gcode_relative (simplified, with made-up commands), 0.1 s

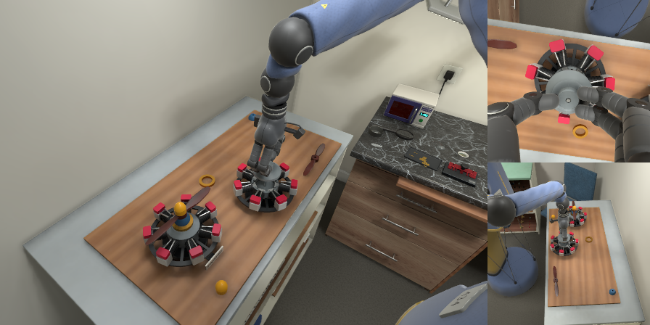R 629 -189 144, 1 -3 -100, -31 95 -3, 24, tips 0 -26 159, 15 21 160, -15 21 160. Base. Camera 249 267 672, 54 -51 -66, -66 -75 4

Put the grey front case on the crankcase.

G91 G1 X0.8 Y0.6 Z-10.2 A0.0 B0.0 C0.0 S9.5
